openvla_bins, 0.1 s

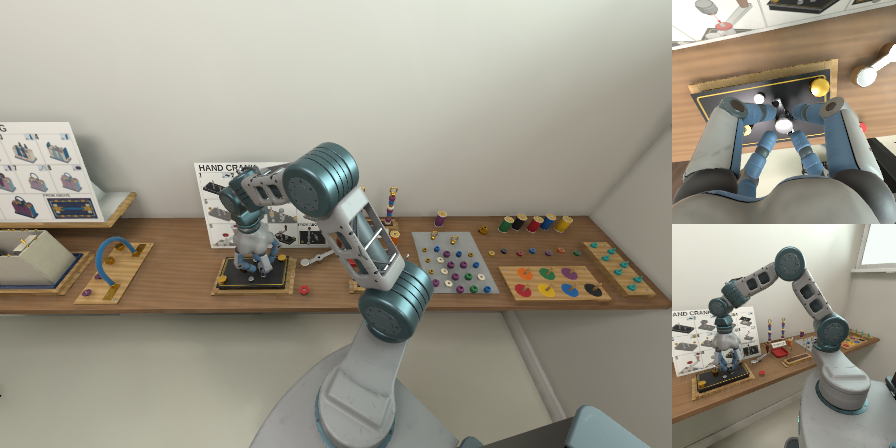R -229 119 826, 0 71 71, 59 57 -57, 36, tips 0 -28 157, 28 0 157, 0 28 157, -28 0 157. Base. Head -43 45. Camera 743, 0 -71 -71

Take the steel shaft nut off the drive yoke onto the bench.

128 127 128 128 151 151 58 128 128 128 128 128 128 128 128 128 128 128 128 128 128 128 128 128
